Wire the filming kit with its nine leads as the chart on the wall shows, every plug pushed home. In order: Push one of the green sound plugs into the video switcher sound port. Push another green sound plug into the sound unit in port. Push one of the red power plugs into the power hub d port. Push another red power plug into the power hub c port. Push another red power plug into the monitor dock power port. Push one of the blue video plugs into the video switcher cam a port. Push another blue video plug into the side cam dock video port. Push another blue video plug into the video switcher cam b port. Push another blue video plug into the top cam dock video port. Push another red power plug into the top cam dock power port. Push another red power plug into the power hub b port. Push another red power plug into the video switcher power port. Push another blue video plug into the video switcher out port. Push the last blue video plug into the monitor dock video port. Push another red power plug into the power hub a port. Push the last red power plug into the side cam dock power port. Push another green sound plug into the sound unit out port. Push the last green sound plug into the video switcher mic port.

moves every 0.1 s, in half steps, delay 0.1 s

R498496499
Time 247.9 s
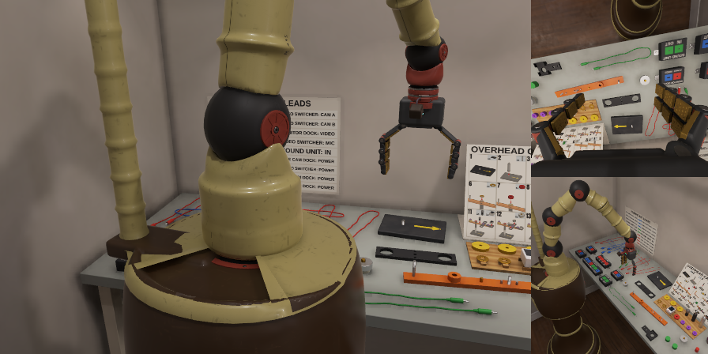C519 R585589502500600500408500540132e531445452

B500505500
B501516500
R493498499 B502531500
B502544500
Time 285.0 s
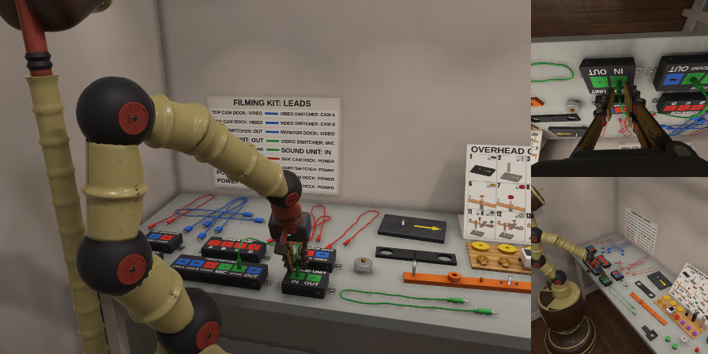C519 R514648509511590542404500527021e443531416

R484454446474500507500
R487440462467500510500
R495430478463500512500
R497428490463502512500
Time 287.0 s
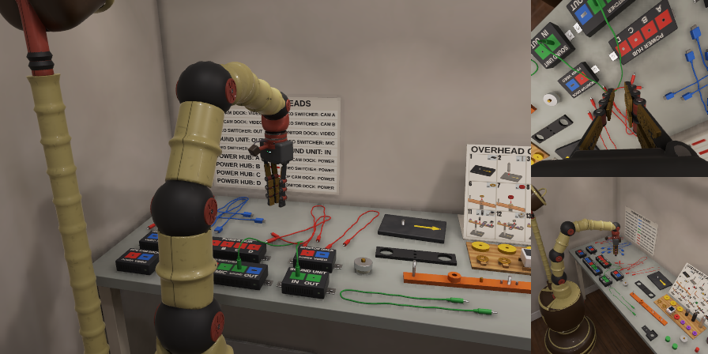C519 R503625565500600499434500575021e471532469

R494544546503518500500
R496532528503512500500
R499516512
R499504502502502501500
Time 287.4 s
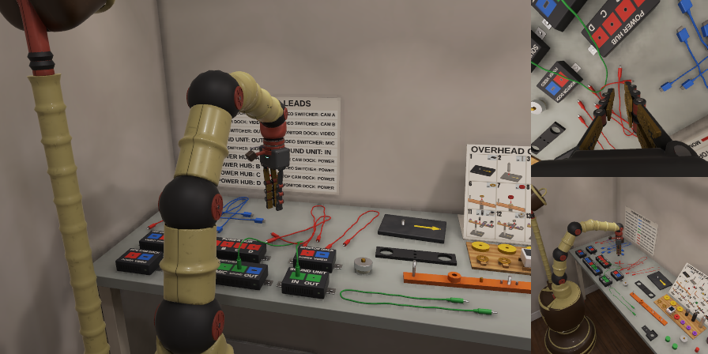C519 R502634577500600499444501583021e473537480

hold
hold
R484514482502512501500
R468534470502522501500
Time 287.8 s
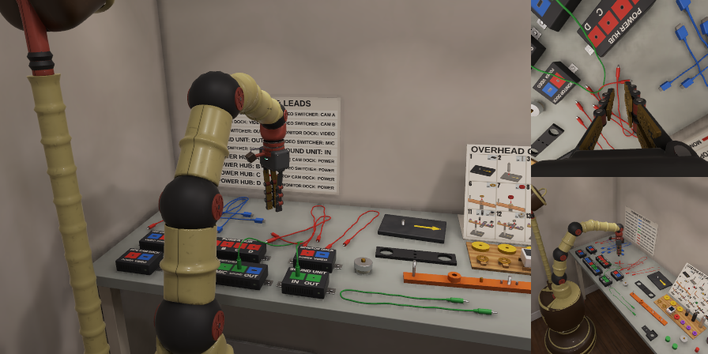C519 R502635577500600500446500584021e473537479

R471558472501518498500
R487574487501510498500
R498584496
R501576498
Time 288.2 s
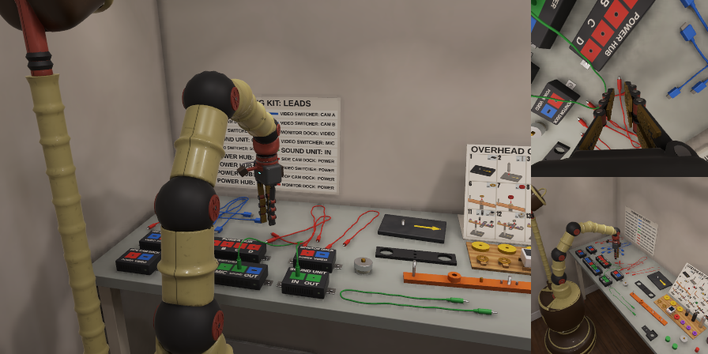C519 R497649573500600500455500590021e472538481

R501558496
R501538496
R507518498
R515504504
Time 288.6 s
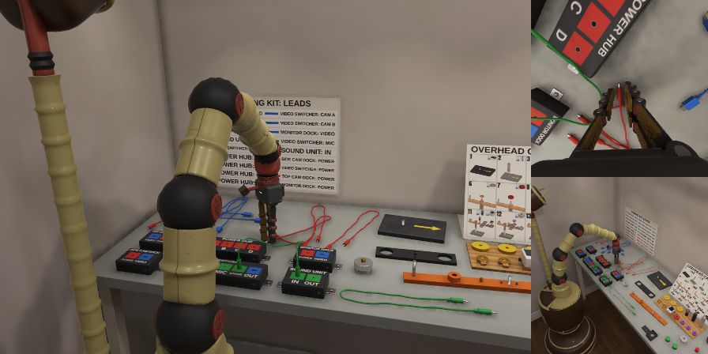C519 R497660573500600500455500590021e473541483

R518498506
R518498506
R512498504
hold
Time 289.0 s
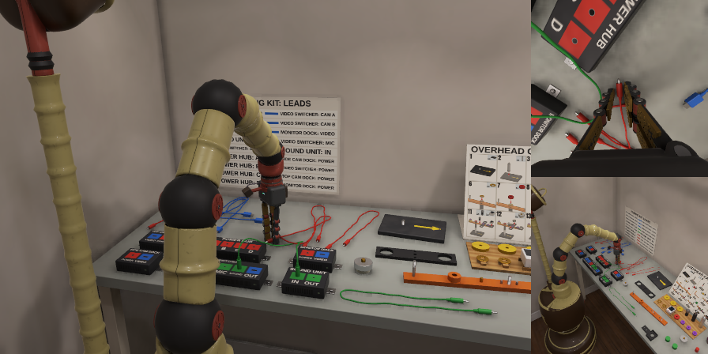C519 R500661574500600500456500590021e475542485

R501498498
hold
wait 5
R503500500
R503502500500500500487
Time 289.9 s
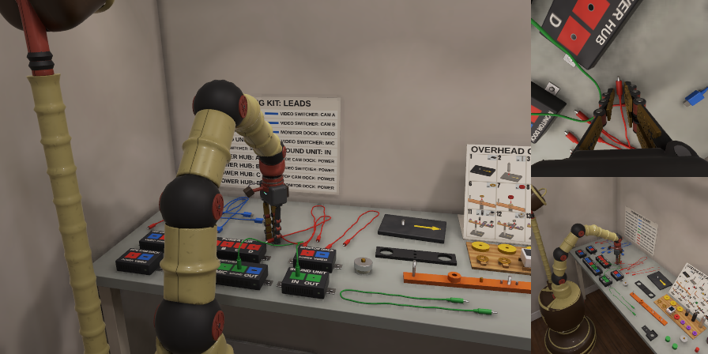C519 R500661574500600500456500590021e475542486

hold
R504502498
hold
hold
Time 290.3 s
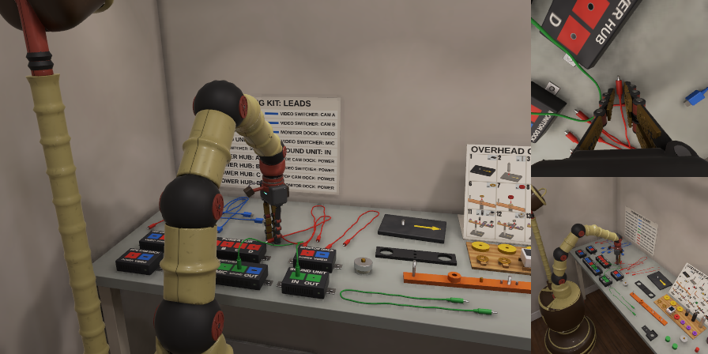C519 R501661574500600500456500590014e475542486

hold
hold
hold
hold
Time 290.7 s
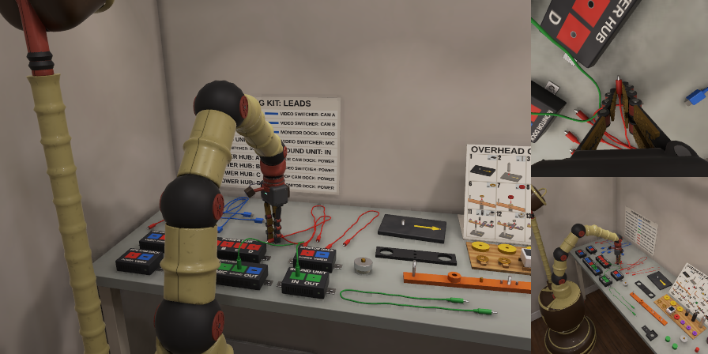C519 R501661574500600500456500590011e475542486

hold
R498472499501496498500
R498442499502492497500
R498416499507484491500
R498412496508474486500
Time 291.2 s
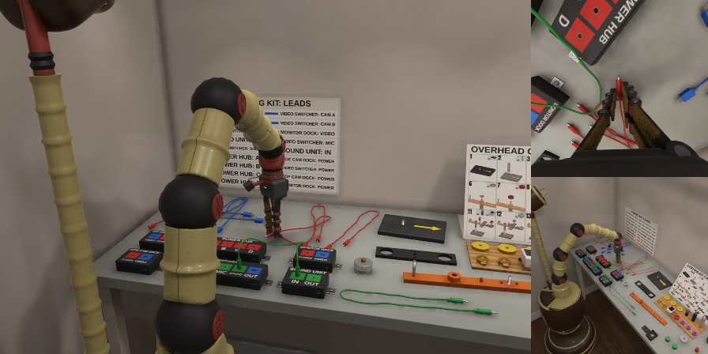C519 R501652575503600502450500587011e473539481

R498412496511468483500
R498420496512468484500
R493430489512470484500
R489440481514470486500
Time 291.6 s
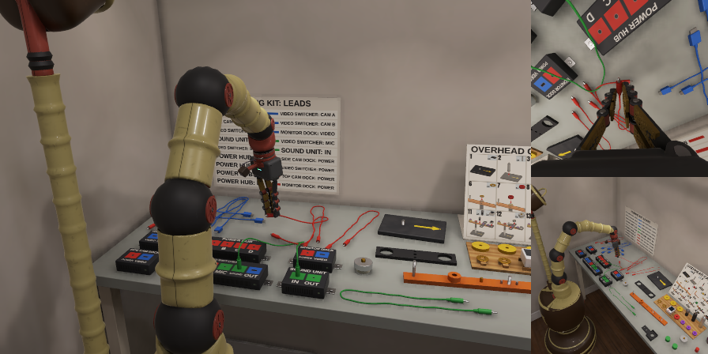C519 R500637574512599512434499575012e469534472

R484452469514468486500
R477464459514468488500
R469478445516468490500
R465488437516470490500
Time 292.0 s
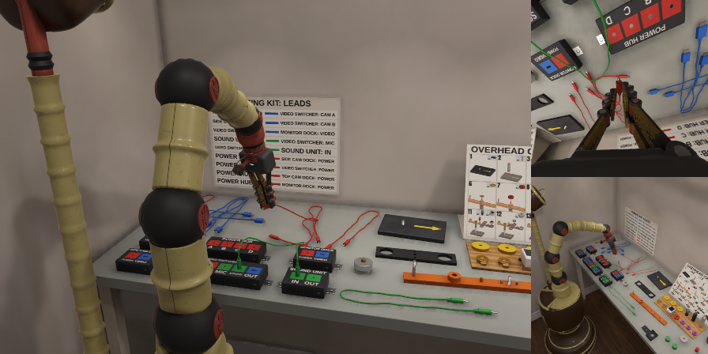C519 R495628566518594528417500555011e462528450

R462494432517470491500
R462500435516470492500
R466516440516470492500
R473538451514472496500
